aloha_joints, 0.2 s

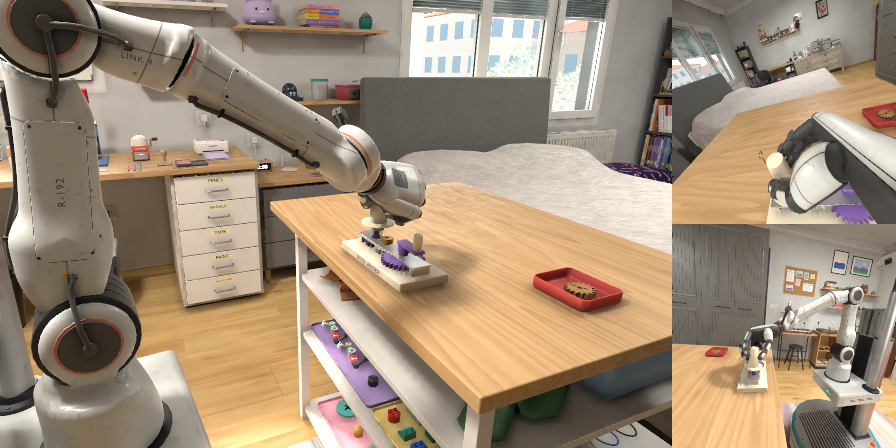R joints 0 -4 124 77 31 -42, 634 177 123, 21 77 -60, 96 -27 -1, 27, tips 23 39 176, 34 86 178, 9 90 177, -14 61 79, -31 59 72. Torso joints 290. Base. Camera 89 -616 393, 46 83 -32, 88 -48 0
[-0.007, -0.071, 2.171, 1.342, 0.539, -0.739, 0.20, 0.023, 0.039, 0.176, 0.034, 0.086, 0.178, 0.009, 0.090, 0.177, -0.014, 0.061, 0.079, -0.031, 0.059, 0.072, 0.290, 0.000, 0.000, 0.000]

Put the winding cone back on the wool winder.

[-0.009, -0.059, 2.181, 1.375, 0.535, -0.775, 0.09, 0.026, 0.070, 0.166, 0.032, 0.070, 0.173, 0.008, 0.075, 0.172, -0.014, 0.062, 0.079, -0.031, 0.059, 0.072, 0.290, 0.000, 0.000, 0.000]
